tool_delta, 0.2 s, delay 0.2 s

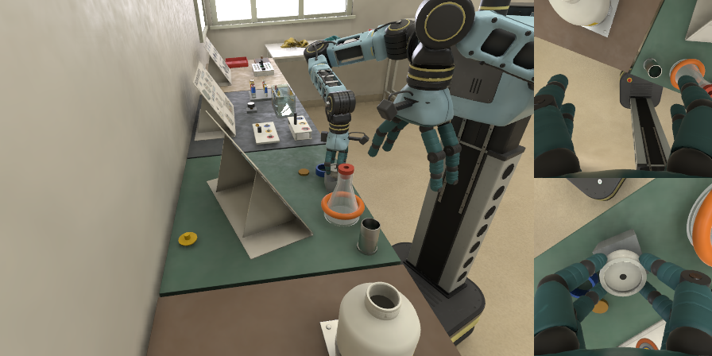R 198 536 867, 0 100 0, -38 0 -93, 32, tips 19 -24 130, 19 24 130, -19 25 131, -19 -25 130. L 231 279 458, 0 100 0, -48 0 88, 112, tips 19 66 131, 19 -66 131, -19 -66 131, -19 66 131. Base. Camera 613, -3 54 84, 100 6 0

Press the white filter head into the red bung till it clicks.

R500500493500500500484t499526489i500460478m500458477r500541477 L500500500500500500500 B500500500
